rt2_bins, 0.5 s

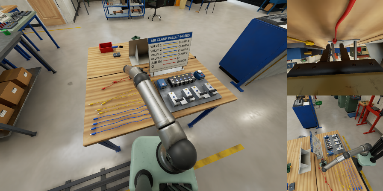R 751 118 32, 31 -79 -53, 93 37 0, 25. Base. Head 0 55. Camera 4 150 712, 58 0 -82, 0 -100 0

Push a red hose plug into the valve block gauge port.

0 133 115 114 128 128 126 197 128 128 128 128 128
